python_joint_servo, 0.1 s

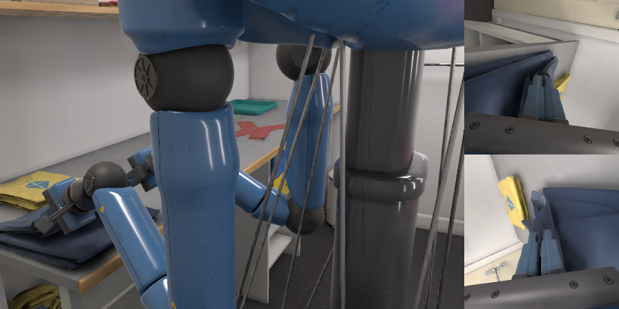R joints -21 -8 133 -19 -71 -73, 520 -118 900, 85 1 -53, -53 -1 -85, 8. L joints -20 -8 134 -18 -71 -73, 519 124 900, 85 0 -53, 53 0 85, 4. Torso joints 564. Base. Camera -196 615 1273, 46 -84 -29, -88 -47 -2
right.servo_j([-0.367, -0.131, 2.327, -0.323, -1.232, -1.266])
right.gripper.move(0.008)
left.servo_j([-0.355, -0.138, 2.335, -0.320, -1.233, -1.267])
left.gripper.move(0.004)
torso.move(0.564)
base.move(0.000, 0.000, 0.000)

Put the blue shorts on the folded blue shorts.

right.servo_j([-0.394, -0.212, 2.325, -0.366, -1.140, -1.211])
right.gripper.move(0.004)
left.servo_j([-0.380, -0.220, 2.333, -0.360, -1.140, -1.211])
left.gripper.move(0.000)
